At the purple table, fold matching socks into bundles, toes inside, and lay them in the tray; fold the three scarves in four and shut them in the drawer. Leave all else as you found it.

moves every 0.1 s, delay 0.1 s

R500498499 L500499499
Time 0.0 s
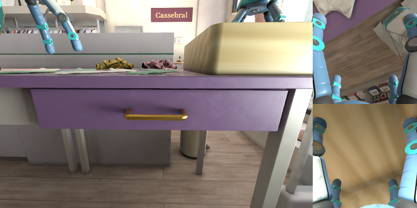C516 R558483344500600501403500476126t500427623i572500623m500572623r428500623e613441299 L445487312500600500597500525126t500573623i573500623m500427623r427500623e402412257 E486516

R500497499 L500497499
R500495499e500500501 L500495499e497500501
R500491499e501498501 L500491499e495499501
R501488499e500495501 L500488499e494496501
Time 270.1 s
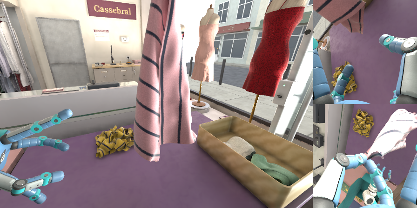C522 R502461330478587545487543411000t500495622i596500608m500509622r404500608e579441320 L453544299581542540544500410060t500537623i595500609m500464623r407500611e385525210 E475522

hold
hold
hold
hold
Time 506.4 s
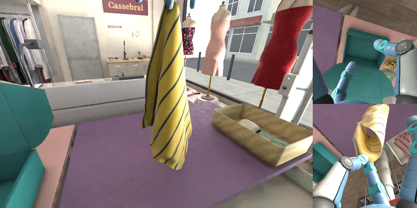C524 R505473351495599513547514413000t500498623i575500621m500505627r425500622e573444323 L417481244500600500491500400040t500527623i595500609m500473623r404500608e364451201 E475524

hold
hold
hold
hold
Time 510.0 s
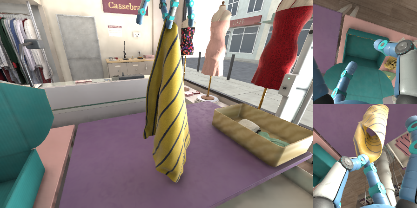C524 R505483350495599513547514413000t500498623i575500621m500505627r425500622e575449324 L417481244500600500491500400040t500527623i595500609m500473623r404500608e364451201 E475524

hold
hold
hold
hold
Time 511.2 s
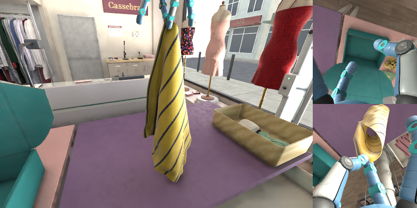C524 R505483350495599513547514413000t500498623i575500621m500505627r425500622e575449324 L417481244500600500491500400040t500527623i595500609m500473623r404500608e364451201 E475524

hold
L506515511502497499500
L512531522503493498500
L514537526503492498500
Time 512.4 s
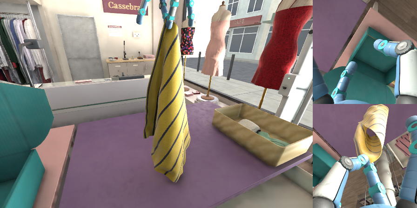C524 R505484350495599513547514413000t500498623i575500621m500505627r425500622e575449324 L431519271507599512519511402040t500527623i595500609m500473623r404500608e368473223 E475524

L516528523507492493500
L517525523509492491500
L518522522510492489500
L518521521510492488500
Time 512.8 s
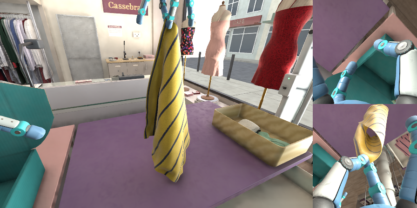C524 R505483350495599513547514413000t500498623i575500621m500505627r425500622e575449324 L439532283516596525533518407040t500527623i595500609m500473623r404500608e372485227 E475524

L518521521510492488500
L518521522510492489500
L518522522511492489500
L518521521511492489500
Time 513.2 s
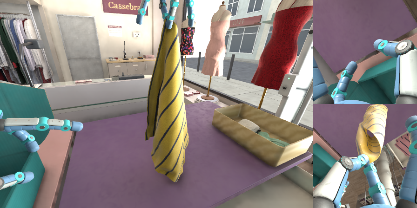C524 R505483350495599513547514413000t500498623i575500621m500505627r425500622e575449324 L447542293528587541548524416040t500527623i595500609m500473623r404500608e375499226 E475524

L519522521510492488500
L519521521510492488500
L517520521510492488500
L515517519509494487500
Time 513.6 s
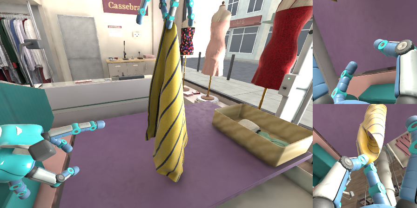C524 R505483350495599513547514413000t500498623i575500621m500505627r425500622e575449324 L455551303536574557562526426040t500527623i595500609m500473623r404500608e383514223 E475524

L513513517508496486500e513520492
L511512516507497485500e512517493
L511512515507498484500
L512512515508498484500
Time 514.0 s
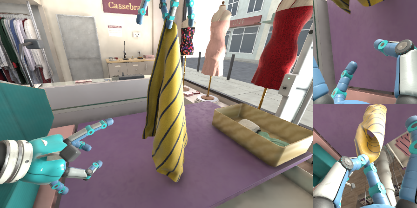C524 R505483350495599513547514413000t500498623i575500621m500505627r425500622e575449324 L461558312547557567572519433040t500527623i595500609m500473623r404500608e390524220 E475524

L512512516508498485500
L512512516507498485500
L513513515507497484500
L512512516508497484500
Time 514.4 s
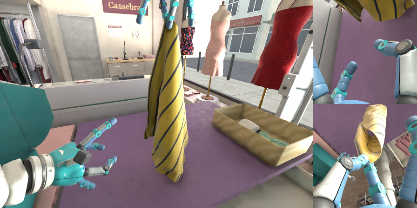C524 R505483350495599512547514413000t500498623i575500621m500505627r425500622e575449324 L466563319556537574578508438040t500527623i595500609m500473623r404500608e396530220 E475524

L511511515507498486500
L506505509504498492500
L502500502502499497500
hold
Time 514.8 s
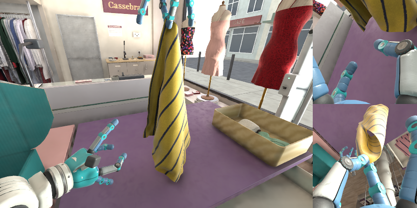C524 R505483350495599512547513413000t500498623i575500621m500505627r425500622e575449324 L470567325558521579581500441040t500527623i595500609m500473623r404500608e402530225 E475524

hold
hold
R501499500
L501498499
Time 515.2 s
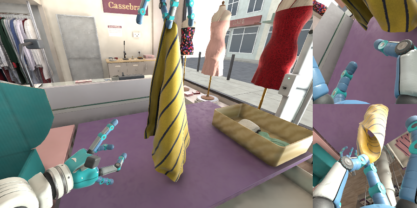C524 R505483350495599513547514413000t500498623i575500621m500505627r425500622e575449324 L470567325558521579581500441040t500527623i595500609m500473623r404500608e402531225 E475524

L502498499
hold
L501498499
hold
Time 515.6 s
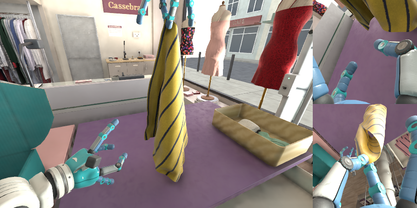C524 R505483351495599513547514413000t500498623i575500621m500505627r425500622e575449324 L470567325558521579581500441040t500527623i595500609m500473623r404500608e402531225 E475524

hold
hold
hold
hold
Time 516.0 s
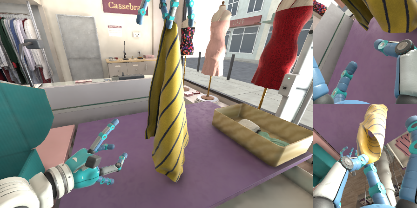C524 R505484351495599513547513413000t500498623i575500621m500505627r425500622e575449324 L470567325558521579581500441040t500527623i595500609m500473623r404500608e402531225 E475524

hold
hold
hold
hold
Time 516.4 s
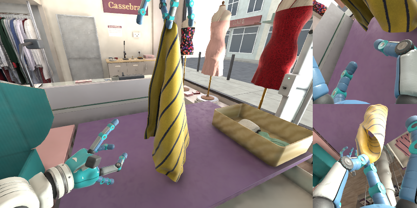C524 R505483351495599513547514413000t500498623i575500621m500505627r425500622e575449324 L470567325558521579581500441040t500527623i595500609m500473623r404500608e402531225 E475524

hold
hold
hold
hold
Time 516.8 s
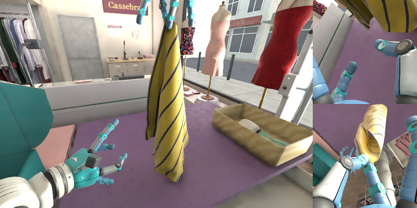C524 R505483351495599513547514413000t500498623i575500621m500505627r425500622e575449324 L470567325558521579581500441040t500527623i595500609m500473623r404500608e402531225 E475524

hold
hold
hold
hold
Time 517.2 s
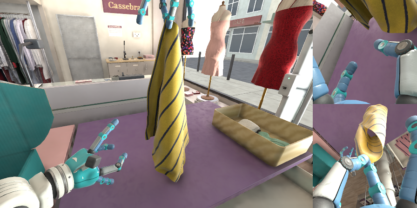C524 R505483351495599513547514413000t500498623i575500621m500505627r425500622e575449324 L470567325558521579581500441040t500527623i595500609m500473623r404500608e402531225 E475524

hold
hold
hold
hold
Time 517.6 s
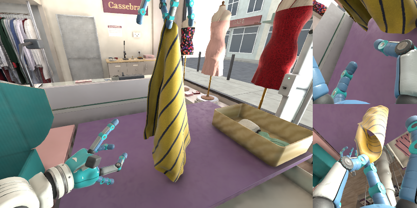C524 R505483351495599513547514413000t500498623i575500621m500505627r425500622e575449324 L470567325558521579581500441040t500527623i595500609m500473623r404500608e402531225 E475524

hold
hold
hold
hold
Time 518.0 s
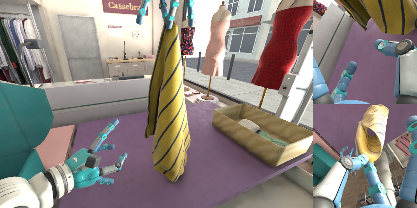C524 R505483351495599513547514413000t500498623i575500621m500505627r425500622e575449324 L470567325558521579581500441040t500527623i595500609m500473623r404500608e402531225 E475524

hold
hold
hold
hold
hold
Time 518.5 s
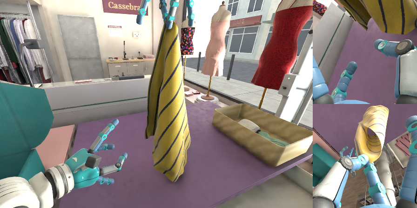C524 R505483351495599513547514413000t500498623i575500621m500505627r425500622e575449324 L470567325558521579581500441040t500527623i595500609m500473623r404500608e402531225 E475524

hold
hold
hold
hold
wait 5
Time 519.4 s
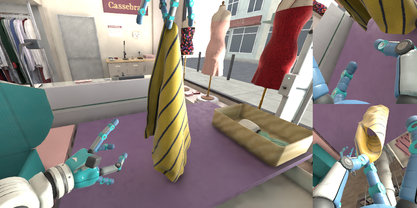C524 R505483351495599513547514413000t500498623i575500621m500505627r425500622e575449324 L470567325558521579581500441040t500527623i595500609m500473623r404500608e402531225 E475524

hold
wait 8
L500498499
R500497499
Re499502499 L500498499e498508498
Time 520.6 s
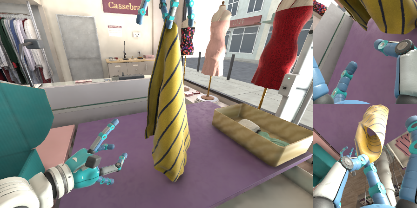C524 R505483351495599513547514413000t500498623i575500621m500505627r425500622e575449324 L470567325558521579581500441040t500527623i595500609m500473623r404500608e402531225 E475524

Re498505498 Le497515496
Re498508498 Le497518495
Re497509498 Le498518496
Re496510498 Le498520496
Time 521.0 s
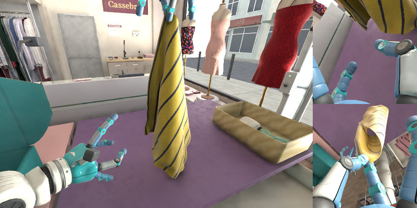C524 R505478351495599512547514413000t500498623i575500621m500505627r425500622e574447324 L470562325558521579581500441040t500527623i595500609m500473623r404500608e402531223 E475524

R501498499e496510498 Le498521496
Re496510498 Le499519497
Re496509498 Le500517498
R500499499e497507498 L501499499e500514499
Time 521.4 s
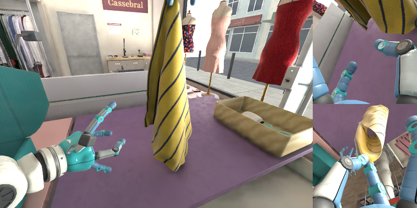C524 R505470351495599512547513413000t500498623i575500621m500505627r425500622e572443323 L470553325558521579581500441040t500527623i595500609m500473623r404500608e401532222 E475524

Re498505499 Le500510499
hold
hold
hold
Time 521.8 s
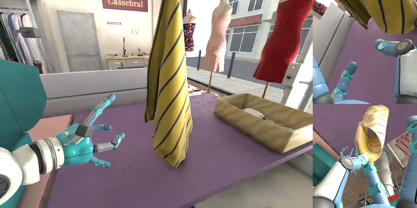C524 R505466351495599512547513413000t500498623i575500621m500505627r425500622e571441322 L470550325558521579581500441040t500527623i595500609m500473623r404500608e401532221 E475524

hold
L507501508501504499500t500497500i501500499m500504500
L513503517502508497500t500495500m500505500
R501499500 L512504521503509497500t500497500m500503500
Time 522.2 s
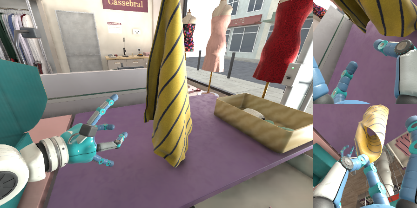C524 R505466351495599513547514413000t500498623i575500621m500505627r425500622e571441323 L473550327562519576578500437037t500525623i595500609m500475623r404500608e400529225 E475524

L509505521503509497500t500495498i501500500m500508497r501500501
L509504520503509497500t500499500m500501500r500500501
L511503520503509497500t500496499i499500501m500507498r501500501
L513504520503509497500t500493498i495500504m500510496r505500504
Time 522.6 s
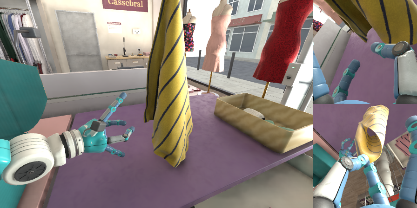C524 R505466351495599513547514413000t500498623i575500621m500505627r425500622e571441322 L477553336572512568569499427028t500521622i597500608m500480622r403500608e402509247 E475524

L512503518503508498500t500501501i499500500m500498501r500500499
L507501510502505499500i501500499m500495502
Li503500498r496500497
L500499499i501500499
